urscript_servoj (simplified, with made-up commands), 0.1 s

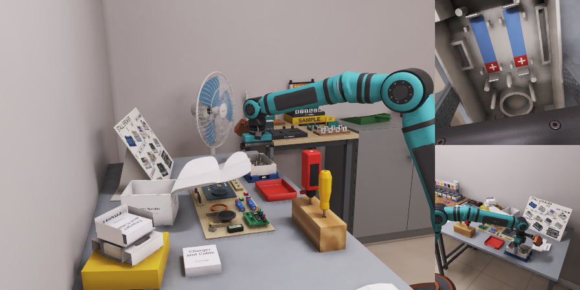R joints 57 18 87 0 75 37, 481 -645 47, 0 0 -100, 100 -7 0, 103. Camera 998 720 515, -24 -94 -26, -96 26 -4
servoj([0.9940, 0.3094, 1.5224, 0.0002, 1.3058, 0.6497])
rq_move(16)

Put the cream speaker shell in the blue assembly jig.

servoj([0.9945, 0.3109, 1.5307, 0.0007, 1.2993, 0.6490])
rq_move(39)
